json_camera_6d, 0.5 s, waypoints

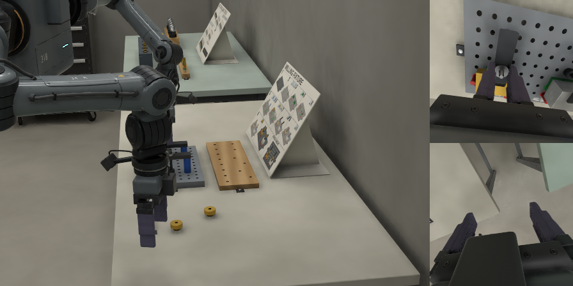R -120 168 1238, 2 93 35, -14 35 -92, 94. L -154 -11 2059, 2 94 35, 12 35 -93, 23. Base. Camera 793, -2 -93 -35
{"right": {"position": [-0.120, 0.168, 1.238], "rotation": [0.990, 0.032, -0.138, -0.140, 0.354, -0.925], "gripper": 0.094}, "left": {"position": [-0.154, -0.011, 2.059], "rotation": [0.993, -0.057, 0.105, 0.118, 0.349, -0.930], "gripper": 0.023}, "base": [0.000, 0.000, 0.000]}

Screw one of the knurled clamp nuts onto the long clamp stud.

{"right": {"position": [-0.120, 0.168, 1.238], "rotation": [0.990, 0.032, -0.138, -0.140, 0.354, -0.925], "gripper": 0.094}, "left": {"position": [-0.155, -0.015, 2.056], "rotation": [0.993, -0.057, 0.105, 0.118, 0.349, -0.930], "gripper": 0.038}, "base": [0.000, 0.000, 0.000]}
